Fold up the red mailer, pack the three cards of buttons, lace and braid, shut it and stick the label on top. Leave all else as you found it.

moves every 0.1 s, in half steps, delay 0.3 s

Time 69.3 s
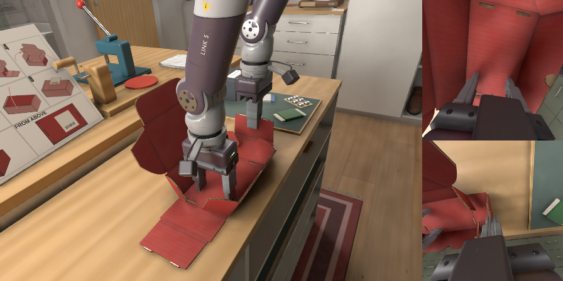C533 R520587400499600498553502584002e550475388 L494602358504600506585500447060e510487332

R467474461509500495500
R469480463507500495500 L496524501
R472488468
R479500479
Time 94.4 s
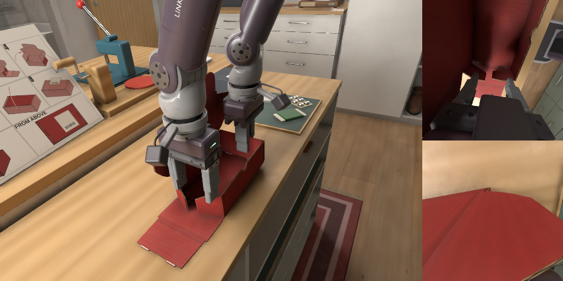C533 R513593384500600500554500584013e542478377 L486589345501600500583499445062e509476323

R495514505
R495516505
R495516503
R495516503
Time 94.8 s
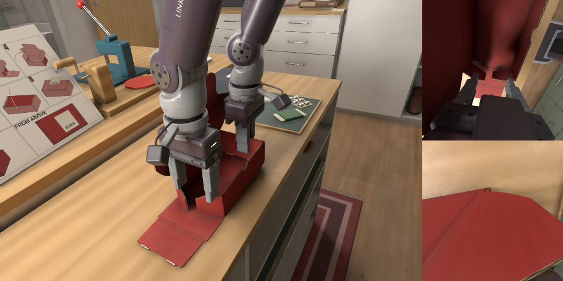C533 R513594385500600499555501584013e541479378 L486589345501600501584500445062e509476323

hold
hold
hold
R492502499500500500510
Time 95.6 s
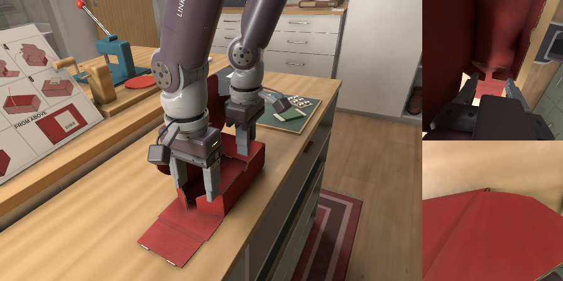C533 R513595385500600499555501584028e541480378 L486589345501600501584500445062e509476323

R494506501527500483490
R494506503520500489490
R494506503509500495490
R494504503502500500490
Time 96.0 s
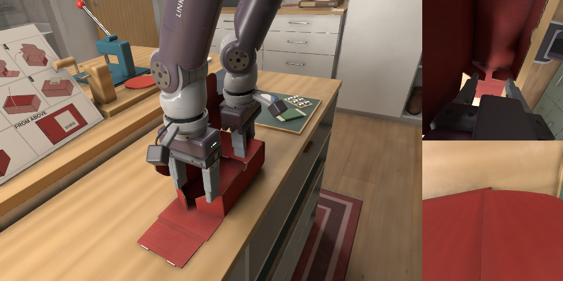C533 R513594384508599511554487583030e539480373 L486589345501600500584500445062e509476323

R493502505500500500490
R494502503
hold
hold
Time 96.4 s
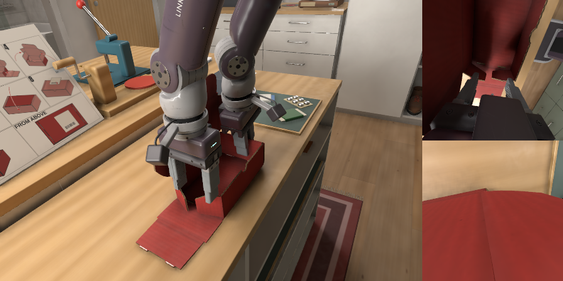C533 R513594385511598517554480582018e538482371 L486589345500600500583500445061e509476323

R494504503502500498507
hold
hold
hold
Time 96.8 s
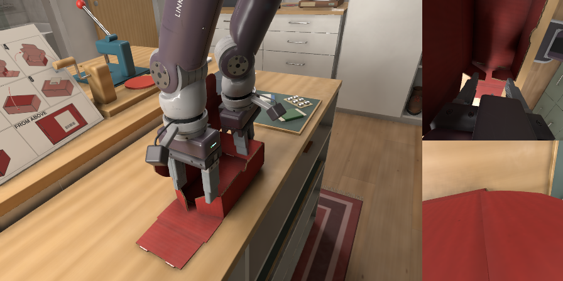C533 R513594385511598516554480582017e538482371 L486589345500600500583500445061e509476323

R490506501491500507490
R488508500480500513500
R488506500478500515492
R490506501480500513493
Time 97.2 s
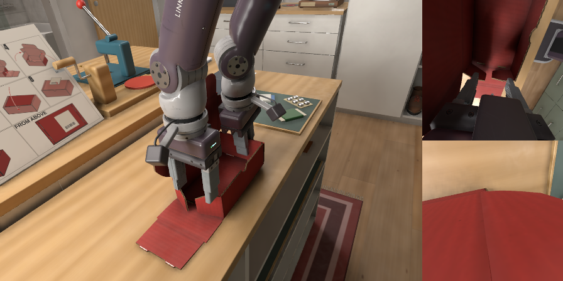C533 R513594385511598516553481582018e538482371 L486589345500600500583500445061e509476323

R492504503489502509493
R493502505498502502494
hold
hold
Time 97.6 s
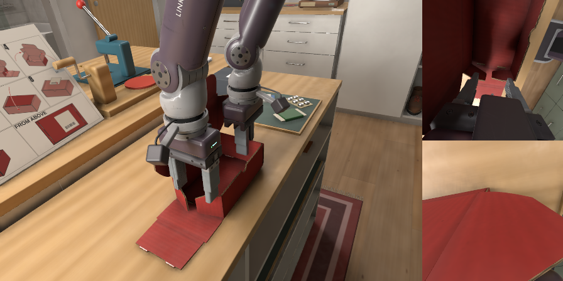C533 R513595384500600499554501584013e541480377 L486589345500600500583500445061e509476323

hold
R494504503
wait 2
R495508507
R495512509
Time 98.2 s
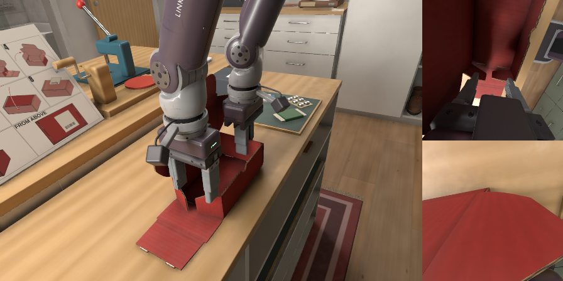C533 R512594384500600500555500584013e541480378 L486589345500600500584500445061e509476323

R495516507
R495516507
R495516505
R495520505
R495524505
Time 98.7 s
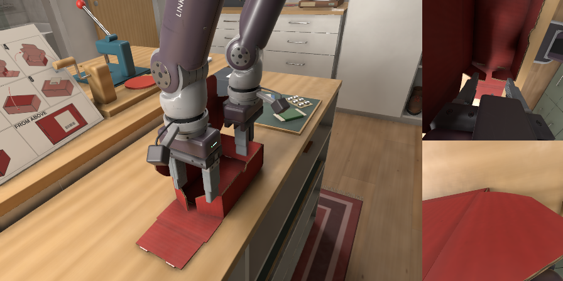C533 R513596385500600499554501584012e540481378 L486589345500600501584500445061e509476323

hold
hold
hold
R495528505
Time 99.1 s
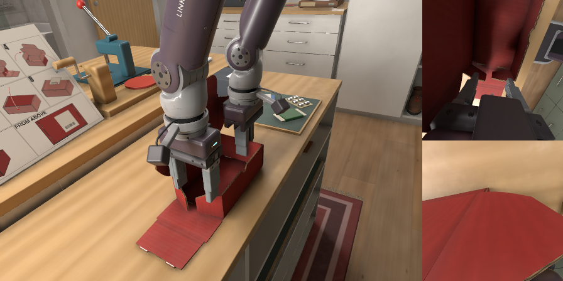C533 R513596385499600500555501584013e540481378 L486589345500600501584500445061e509476323

R495532505
R495534505
R495536505
hold
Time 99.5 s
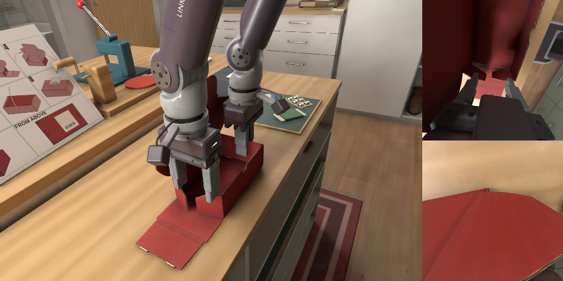C533 R512596385499600500555500584013e540481378 L486589345500600501584500445061e508476323

R497530504
hold
hold
hold
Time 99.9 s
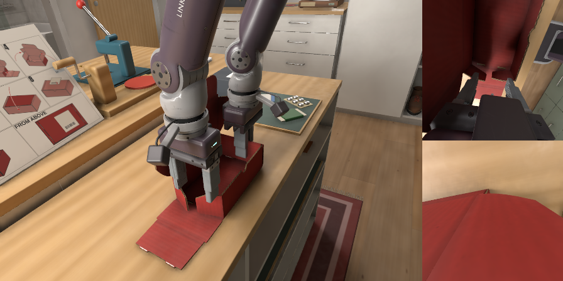C533 R512597385499600500555501584013e540482378 L486589345500600501584500445061e509476323

hold
R497516504
R497508504498500498510
R497504504498500498505
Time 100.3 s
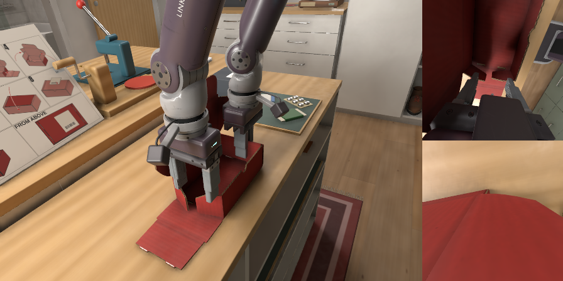C533 R512597385499600500555500584013e540482378 L486589345500600501584500445061e509476323

R497500504
R498482502
R498468502
R497474504
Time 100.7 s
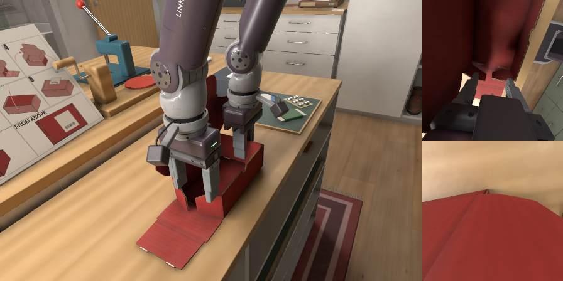C533 R512597385500600500554501584018e540482378 L486589345500600501584500445062e509476323

hold
R495502505
hold
R495504503500500500488
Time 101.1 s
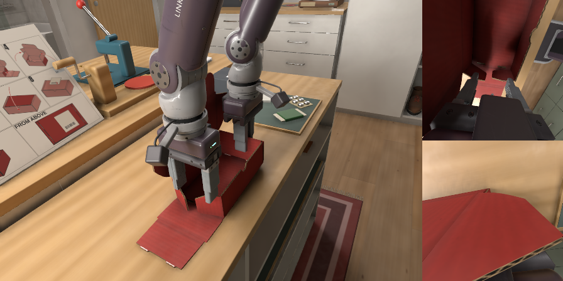C533 R512592385500600499555501584018e542478378 L486589345500600500584500445062e509476323

hold
hold
hold
hold
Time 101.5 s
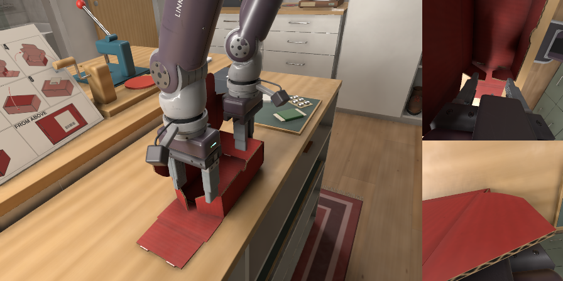C533 R512592385499600499555501584017e542478378 L486589345500600500584500445062e509476323

hold
hold
hold
R497504504500500500500
hold
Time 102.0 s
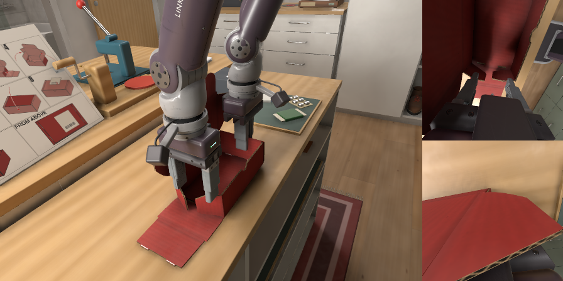C533 R512592385500600500555500584011e542478378 L486589345501600501584500445062e509476323

hold
hold
R495502503498500500510
R495502503498500500506
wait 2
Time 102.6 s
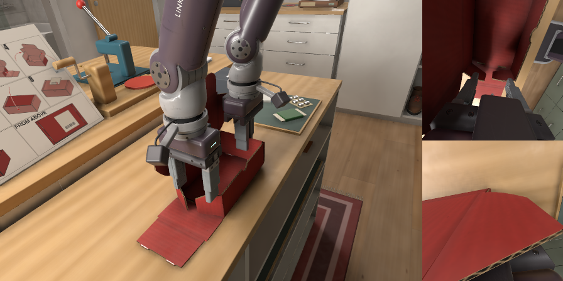C533 R513592385500600500555500584011e542478378 L486589345501600501584500445062e509476323

R495502503
R495494503
R495488505
hold
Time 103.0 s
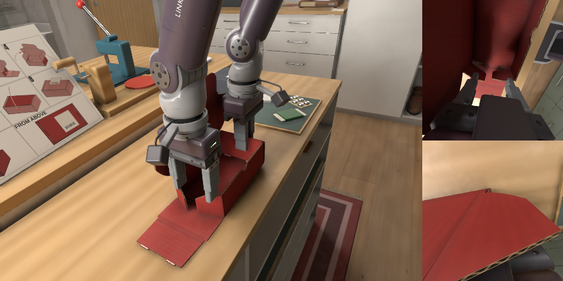C533 R513592385500600499555500584017e542478378 L486589345501600501584500445062e509476323

R495500505
R495502503500500500489
hold
R495504503
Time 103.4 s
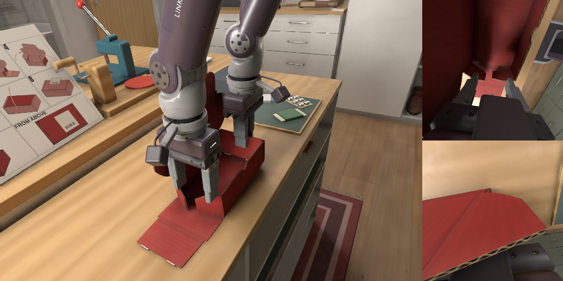C533 R513590385500600499555501583017e543476378 L486589345501600500583500445062e509476323

hold
hold
hold
R495506503
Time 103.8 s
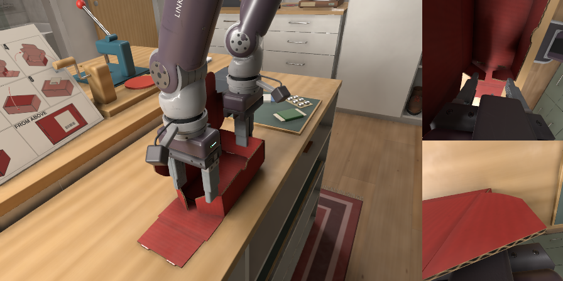C533 R513590385500600499555501583010e543476378 L486589345501600500583499445062e509476323

R495512503
R495518503
R494520503
R494518501500500500496
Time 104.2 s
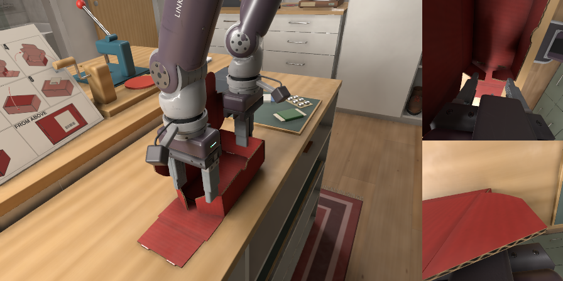C533 R513590385500600499555501583009e543476378 L486589345501600500584500445062e509476323

R494514499
R492510499
hold
hold
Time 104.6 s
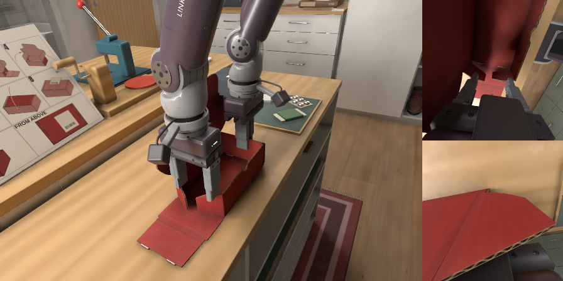C533 R513592386500600499555501583009e542478378 L486589346501600501584500445062e509476323

hold
hold
R492512499
R492518499
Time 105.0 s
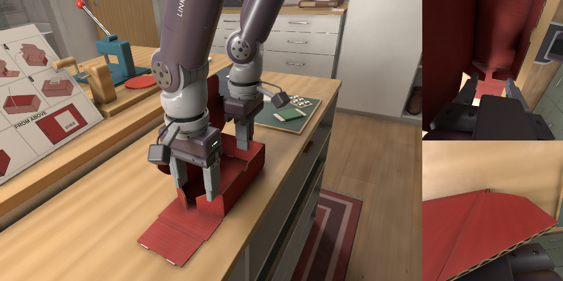C533 R513593386500600500555501583008e542478378 L486589346501600501584500445062e509476323

R492522499
R492528499
R492532499
R492534497
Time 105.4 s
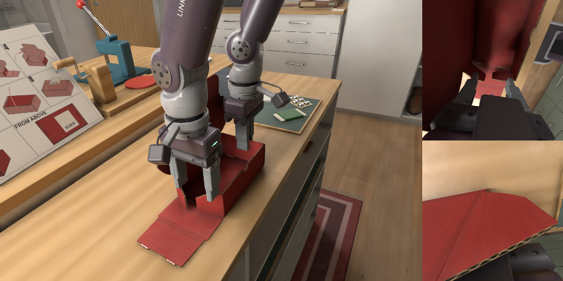C533 R513593386500600500555501583008e542479378 L486589346500600501584500445062e509476323

R492532497
R492534497
hold
hold
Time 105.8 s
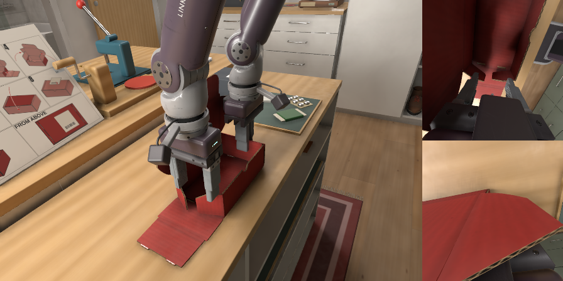C533 R513594386500600500555500583009e541480378 L486589346500600501584500446061e508476323

hold
R492534497
R492536497
hold
hold
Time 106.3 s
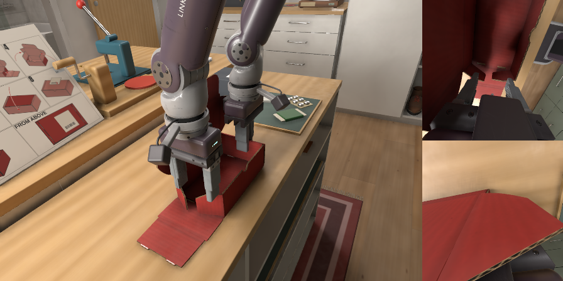C533 R513594386500600500555500583009e541480378 L486589346500600501584500446061e508476323

R492522497
R492510497498500500510
R492504497
R494502497
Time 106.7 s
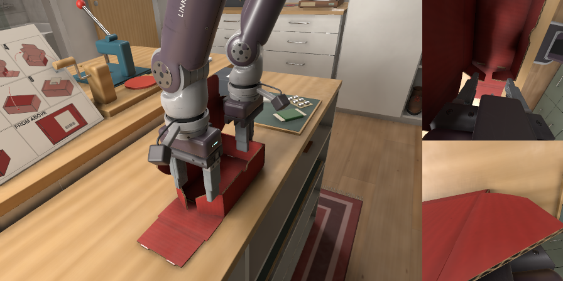C533 R513594386499600500555500583009e541480378 L486589346500600501584500446061e508476323

L499520496
R496502501500500500491 L501520494
hold
hold
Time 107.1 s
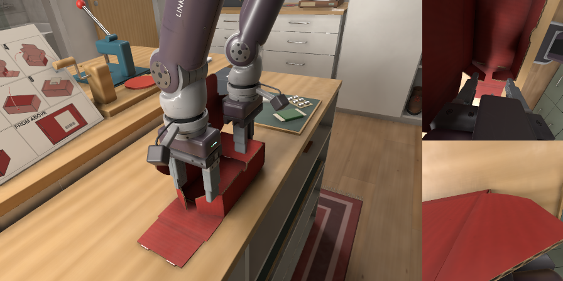C533 R512593385499600500555501583019e541479378 L486589345501600501584500446062e509476323

hold
hold
R496506501500500498497
hold
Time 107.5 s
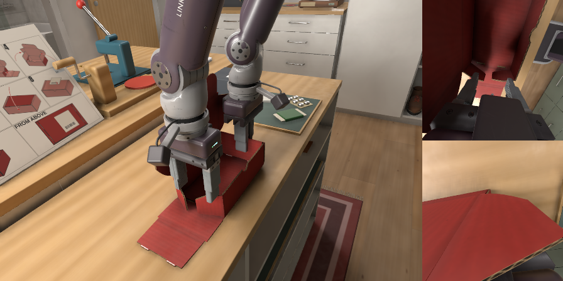C533 R512593385499600500555501583012e542478378 L486589345501600501584500445061e509475323

hold
hold
hold
hold
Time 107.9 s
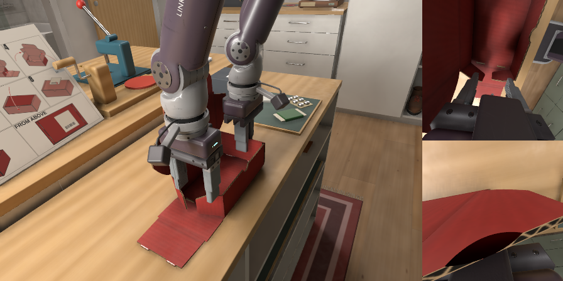C533 R513593385500600500555500583012e542479378 L486589345501600501584500445061e509475323

R494504501
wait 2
R494498501500500500505
R494492501
R496486501
R498488502
R497494504
hold
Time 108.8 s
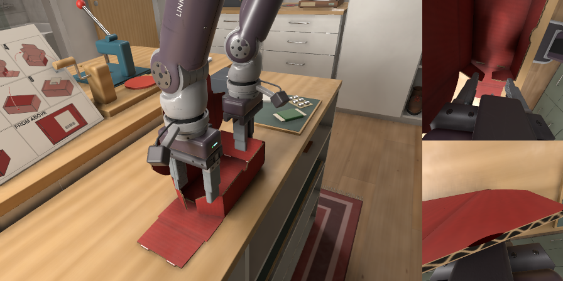C533 R512591385499600500555500583017e542478378 L486589345501600501584500445061e509475323

R495502503
R495504503500500498489
hold
R495504503
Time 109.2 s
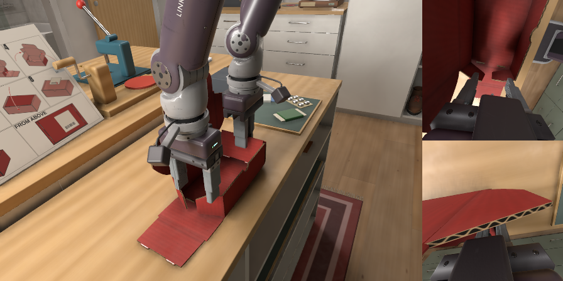C533 R512590385499600500555501583018e543476377 L486589345501600500584500445061e509475323

hold
hold
hold
hold
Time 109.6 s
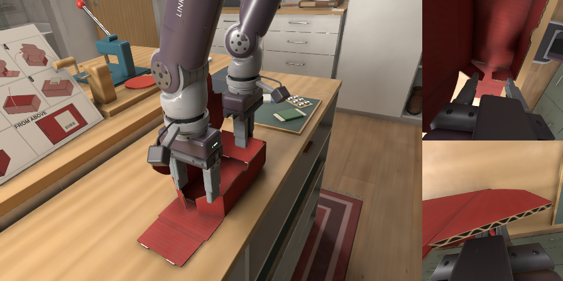C533 R512590385500600500555500583018e543476377 L486589345501600501584500445061e509476323

hold
R494506501500498500496
R494514501
R496520501
R496522499
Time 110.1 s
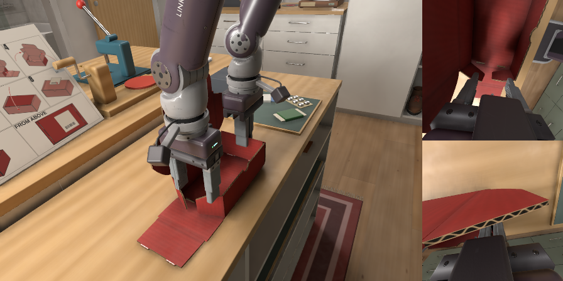C533 R513590385500600500555500583009e543476377 L486589345501600500584499445061e509476323

R494518497500500500500
R494516497
hold
hold
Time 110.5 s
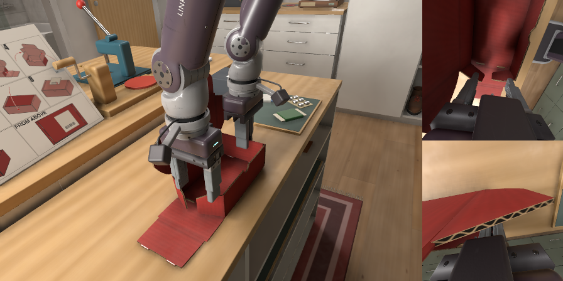C533 R513591386500600500555500584009e542477378 L487589345501600500584500445061e509476323

hold
hold
R494522497
R494528497
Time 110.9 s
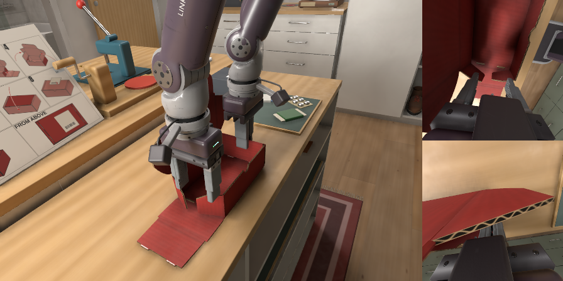C533 R513591386500600500555500583008e542478378 L487589345501600501584500445061e509476323

R494534497
R494536497
R495536495496500499504
R495534495496500499492
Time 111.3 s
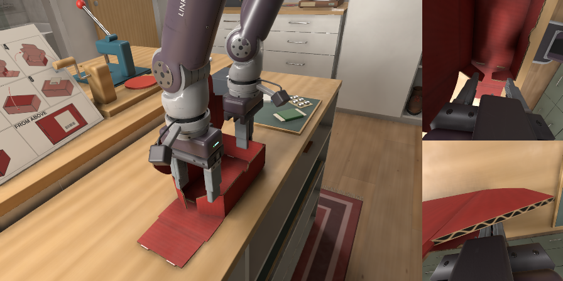C533 R513592386500600501555500583009e542478378 L487589345500600501584500445061e509476323

hold
R496530497498500500500
hold
hold
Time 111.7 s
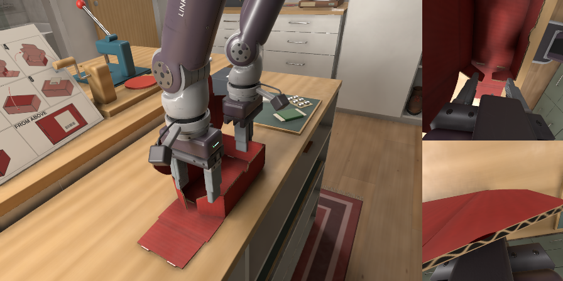C533 R512594385500600501555500584009e541479378 L487589345501600501584500445061e509476323

hold
hold
R496534497
R496536497
R496536497
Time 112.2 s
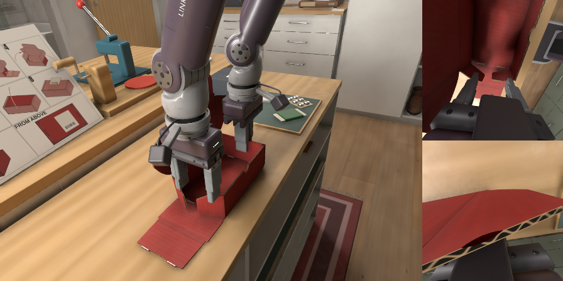C533 R512594385500600501555500584008e541480378 L487589345501600501584500445061e509476323

R496536497
hold
hold
hold
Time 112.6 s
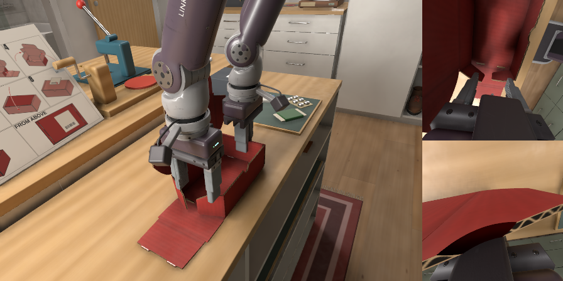C533 R512594385500600501555500584009e541480378 L487589345501600501584500445061e509476323

R496536497
R496538497
hold
hold
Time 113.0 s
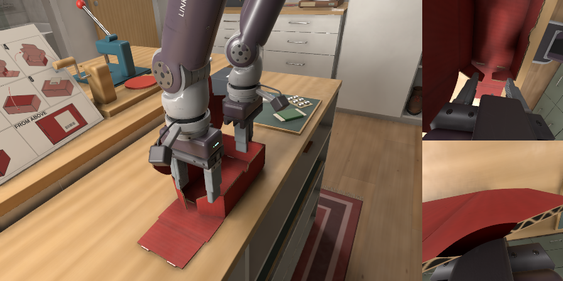C533 R512594385500600501555499584009e541480378 L487589345501600501584500445061e509476323

hold
hold
L496506501
L495494503498502502500
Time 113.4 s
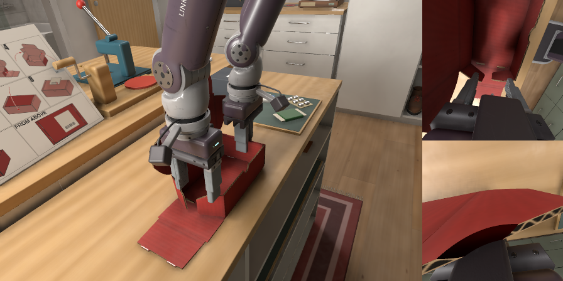C533 R512594385500600501555499584009e541480378 L487589345501600501584500445061e509476323

L489490509
L484494510500502500513
L486500510
L491504507
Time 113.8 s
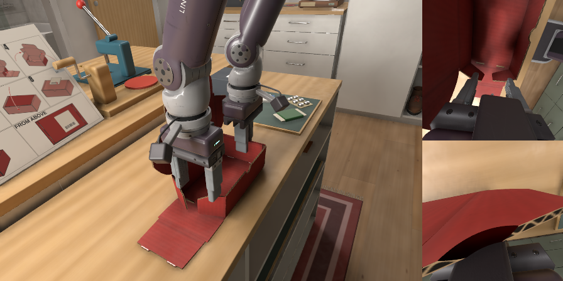C533 R512594385500600501555499584009e541480378 L487587345500600500583500445062e510475323

hold
L494506503
L493514505
L493522505
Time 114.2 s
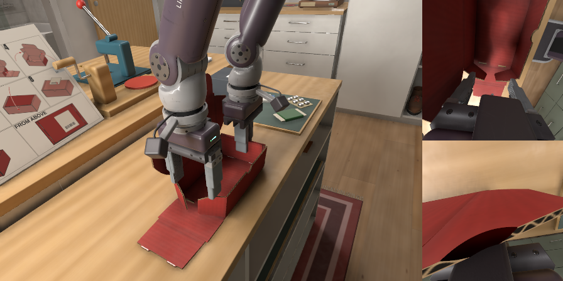C533 R512594385500600501555499584009e541480378 L486587345500600500583500444075e509475323

L493524505
L494522503
L498524500
L502524498500500500492
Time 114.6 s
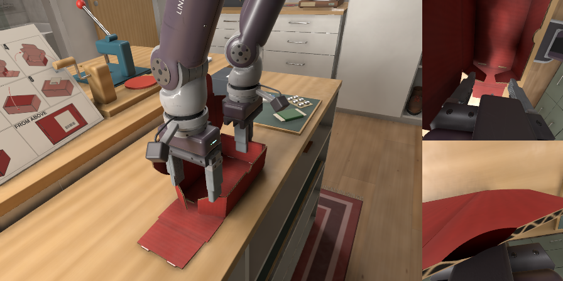C533 R512594385500600501555499584009e541480378 L486589346500600500583500444075e509476323

hold
hold
hold
hold
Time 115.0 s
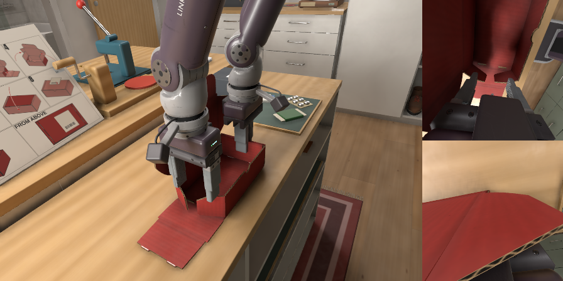C533 R512594385500600501555499584009e541480378 L486589345500600500583500444065e509476323

hold
L500510500
L497500495500500500465
L484498482
L466498471500498500469
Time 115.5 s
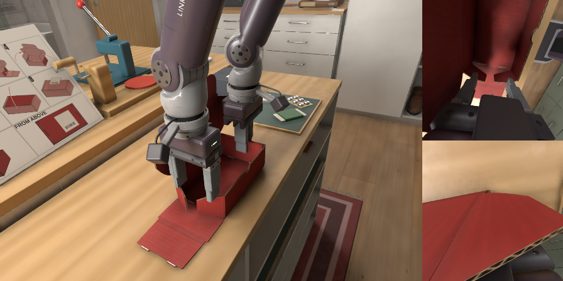C533 R512594385500600501555499584009e541480378 L486589345500600500583500444065e509476323

L462516469
L465534477
L477546491
L491550505
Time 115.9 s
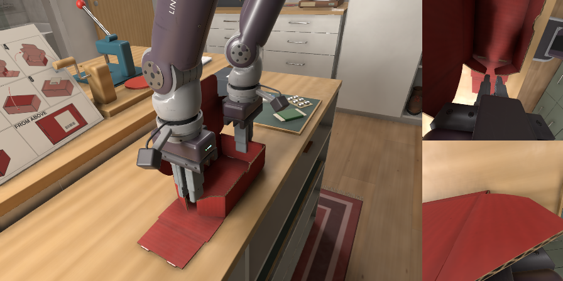C533 R512594385500600501555499584009e541480378 L483588340500600500583500445014e508475320

L512538532
L529522554
L536512563
L529508565
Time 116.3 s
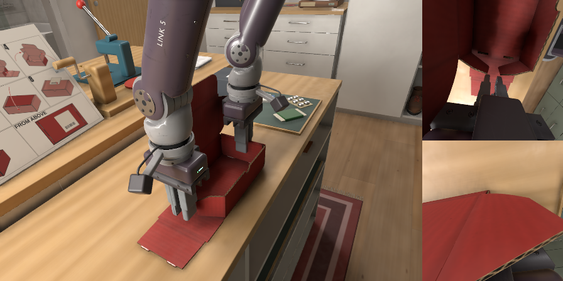C533 R512594385500600501555499584009e541480378 L481597339501600500583499445014e503481320

L519508551
L512506532500500500540
L504506517502500500540
L497504510502500500538
